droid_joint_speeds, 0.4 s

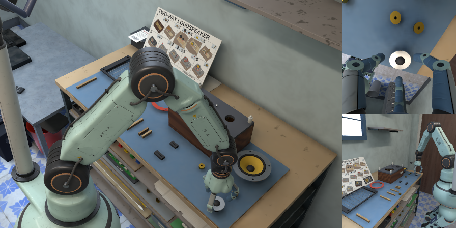R joints 36 29 116 8 29 58, 341 -259 63, 0 0 -100, -18 -98 0, 71, tips 0 -44 147, 37 22 146, -37 22 147. Torso joints 288. Base. Camera -233 -644 1115, 49 52 -70, 73 -68 0

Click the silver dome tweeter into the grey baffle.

[0.00, 0.06, -0.02, 0.01, -0.05, -0.01, 0.50, 0.000, 0.000, 0.000, 0.000, 0.000, 0.000, 0.000, 0.000, 0.000, 0.000, 0.000, 0.000, 0.000]
